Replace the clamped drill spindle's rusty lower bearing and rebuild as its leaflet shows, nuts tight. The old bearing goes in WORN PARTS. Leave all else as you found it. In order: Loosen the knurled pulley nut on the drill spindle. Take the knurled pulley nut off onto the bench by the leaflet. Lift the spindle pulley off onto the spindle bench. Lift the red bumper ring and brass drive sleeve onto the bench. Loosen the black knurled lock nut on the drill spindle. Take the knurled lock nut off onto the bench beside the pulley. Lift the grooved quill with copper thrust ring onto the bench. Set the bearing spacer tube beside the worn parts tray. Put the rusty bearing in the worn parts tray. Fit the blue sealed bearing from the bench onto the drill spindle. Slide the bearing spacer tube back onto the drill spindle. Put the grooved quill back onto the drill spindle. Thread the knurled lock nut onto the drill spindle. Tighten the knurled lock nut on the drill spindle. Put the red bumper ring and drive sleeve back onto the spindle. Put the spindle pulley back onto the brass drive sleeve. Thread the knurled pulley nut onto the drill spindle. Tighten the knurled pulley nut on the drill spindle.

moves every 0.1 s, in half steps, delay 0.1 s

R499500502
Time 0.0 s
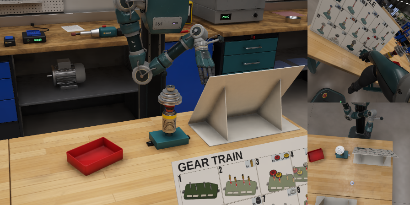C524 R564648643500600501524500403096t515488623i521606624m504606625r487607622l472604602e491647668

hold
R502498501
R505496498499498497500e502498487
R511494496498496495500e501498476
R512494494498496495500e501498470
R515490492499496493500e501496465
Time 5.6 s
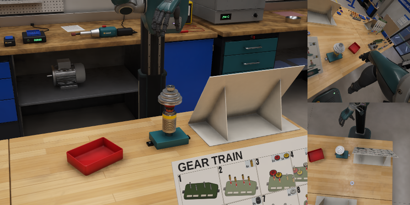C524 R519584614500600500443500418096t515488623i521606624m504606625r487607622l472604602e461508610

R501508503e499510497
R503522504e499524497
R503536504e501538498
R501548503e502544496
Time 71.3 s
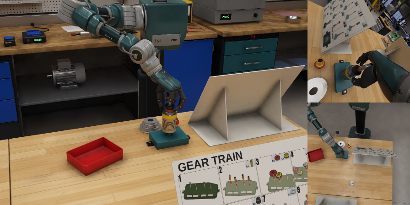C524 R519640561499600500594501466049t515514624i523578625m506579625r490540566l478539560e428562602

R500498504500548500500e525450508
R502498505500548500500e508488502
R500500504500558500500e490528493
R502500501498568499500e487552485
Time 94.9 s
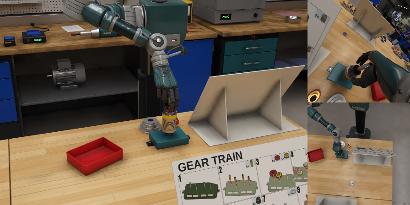C524 R518640561501600501524500403049t515515624i524578625m506578625r490540566l479539560e435558600

R503500504500610500500e599494470
R500502504500610500500
R500500504502610501500e593512478
R500502504502612501500
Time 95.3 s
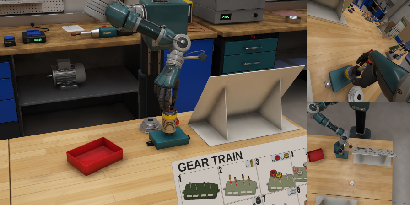C524 R519640561501600499444500417049t515515624i524578625m506578625r490540566l479539560e455557593

R502500505502612501500t500502500i500499500m500499500e573528487
R502502505502610501500t500508500i500493500m500493500e566522492
R502500505503606499500t500512500i500488500m500489500e557512497
R503500504503572499500t500512500i500489500m500489500
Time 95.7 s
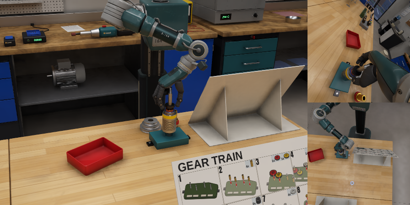C524 R518640561500600499401500486041t515519625i524575625m506575625r490540566l479539560e470562590

R501498503502530501500t500503499i500499500m500499500l500500499
R498500504500506500500t502508498i499499499m500500499r500500498l500500498
R501500503t503515496i499496498m500497498r500500497l501500497
R501498503500496500500t502516496
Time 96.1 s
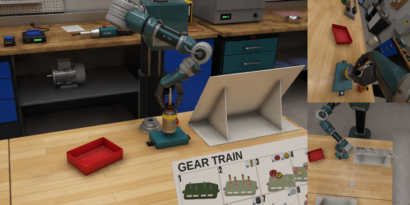C524 R519640561500600500400500509032t514523624i523570625m506570624r490540565l479539559e475563590

R499498502500462500500t502517496i499492499m500494499r500500497l501501497
R500498500500418500500r500500497e474472507
R500496500499396502500l500500498
R502498501497390501500r500500497l500500498e447466512
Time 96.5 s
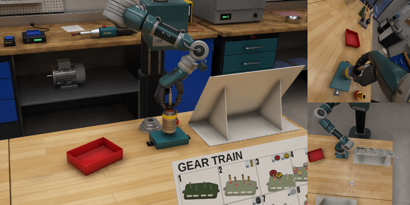C524 R519640561500600500405500469029t515524624i523569625m506568625r490540561l479540555e472560591

R502498501499390502500l500500498
R502496501499390502500r500501497l500501498
R502496501500392500500e408488520
R502496501500392500500
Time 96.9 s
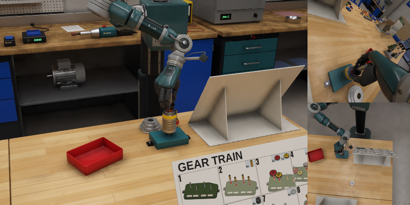C524 R519640561500600500459500409029t515524624i523569625m506568625r490541558l479540553e458555594

R504496502500390500500t500516496r500501498l500501498e392522525
R502496501500392500500
R502496501498404499500
R503498504498418499500m500494498r499501499
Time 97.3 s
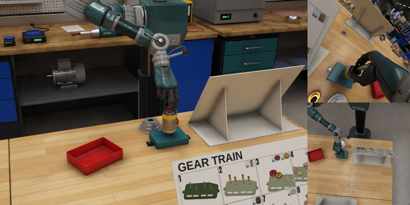C524 R518640561499600500538501408029t515525624i523569626m506568625r490542556l478541551e437557599

R503498504500426500500
R501498503503432499500
R501498503503440499500
R504498502500444500500e479548497
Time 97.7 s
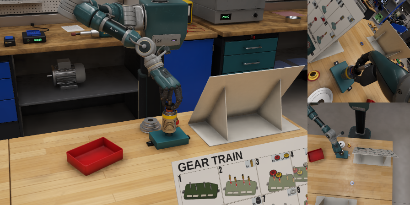C524 R519640561500600501581501441029t514525624i523570626m506569625r490542556l478541551e429558603

R503498504499442502500e478578491
R501498503500436500500e486590489
R501498503500428500500
R501498503500422500500
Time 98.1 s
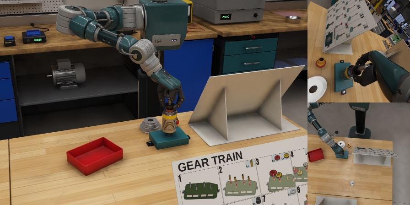C524 R519640561500600500598500482029t514525624i523569626m506568625r490542556l478541551e425572601

R503498504499408502500
R503498504499396502500
R502500505500390500500
R502498505500390500500e596516462
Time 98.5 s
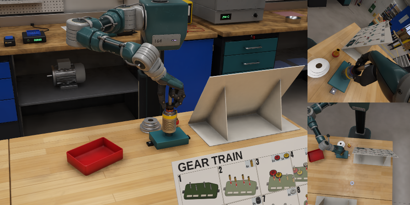C524 R519640561500600500586500551029t515525624i523570626m506569625r490542556l478541551e434582595

R502498505499390502500
R502500505498396504500e602498474
R500500504500436504500
R500498504500478504500
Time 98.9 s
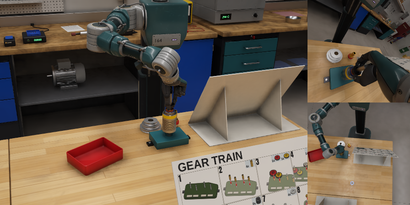C524 R519640561501600500526499597029t514525624i523569626m507568625r490542556l478541551e454584589

R498500504499496502500
hold
R500500504
hold
R500498504
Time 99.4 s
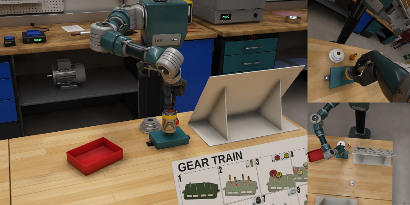C524 R519639561501600501522499598029t513524624i523569626m507568625r490542556l478541551e457584588

R500488504497502501500
R500474504497508501500
R500454504499520502500
R499436502499532502500e480466504
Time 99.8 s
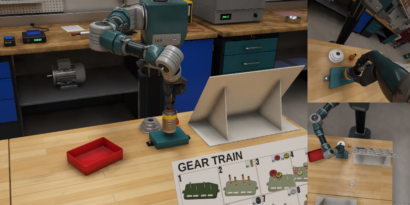C524 R519637561501600500524499597029t513524624i523569626m507568625r490542556l478541551e456583588

R501424503499538502500
R499418502500546500500
R489426504498560499500
R474442503498572499500e416474530
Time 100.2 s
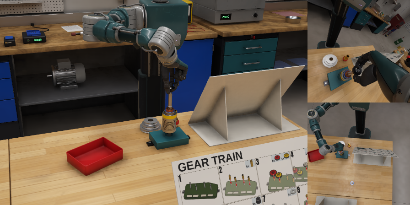C524 R519621561500600500550500586029t513525624i523569626m507568625r490542556l478541551e449575590

R458466504500584500500e395478547
R446492505501594498500e384488559
R444512506501598498500
R447522508500598500500
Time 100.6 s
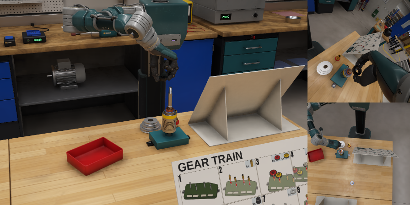C524 R510614561500600500591500541029t513525624i523569626m507568625r490542556l478541551e428570600

R455538505498598499500t503515496m499493497r500501500
R462554504498594499500e435504560
R469566505501586498500
R476572504501580498500
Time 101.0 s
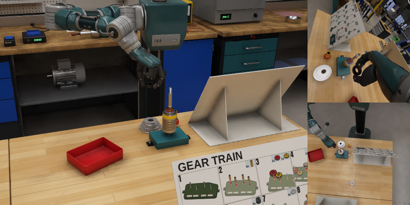C524 R499622562499600500595500469029t514524624i523569626m506568624r490543556l478541551e410571614

R479580503500578500500
R480584504499578502500e490544502
R480588504499580502500e501568489
R477594502498584499500
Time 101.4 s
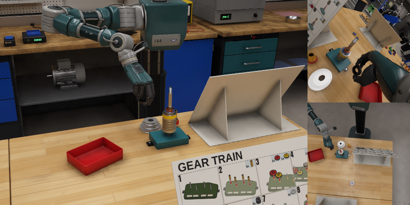C524 R494639563500600501561501421029t515524624i523569626m506568624r490543556l478541551e406577618

R477596502498584499500
R483590503497570501500t500515497i499491498m501495499
R488580501499552502500
R493566501501528503500
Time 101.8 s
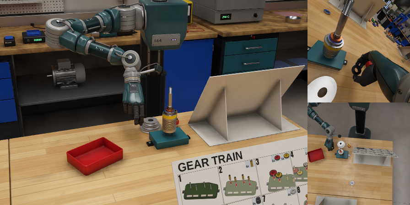C524 R490659563501600500508500400028t515525624i524570626m506567624r490543556l478541551e410589612

R496548503499512502500
R500524504
hold
hold
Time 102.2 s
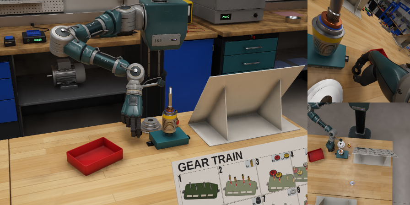C524 R488670563500600500494500400029t513525624i524570626m506568624r490543556l478541551e414594610

R502510501
R502522501502500501500
R501522503
R501516503
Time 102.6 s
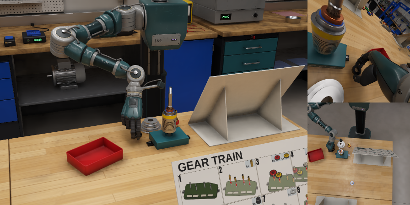C524 R488673563500600500494500400029t513525624i524570626m506568624r490543556l478541551e414596609

R501512503
R501508503t503515497i499491497
R502504501
hold
